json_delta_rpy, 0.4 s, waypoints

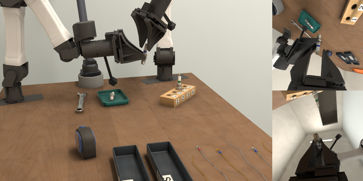R 264 118 960, 39 92 9, -92 38 9, 18. L 273 128 996, 6 -57 -82, 92 36 -18, 34. Camera 1345 -323 1234, -88 34 -32, 37 93 -3

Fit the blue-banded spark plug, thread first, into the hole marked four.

{"right": {"position": {"x": 0.1, "y": -0.1, "z": -0.9}, "rotation": {"roll": 0.0, "pitch": 0.0, "yaw": -0.1}, "grip": 0.11}, "left": {"position": {"x": 0.4, "y": -4.4, "z": -6.5}, "rotation": {"roll": -0.6, "pitch": -0.6, "yaw": 0.5}}}
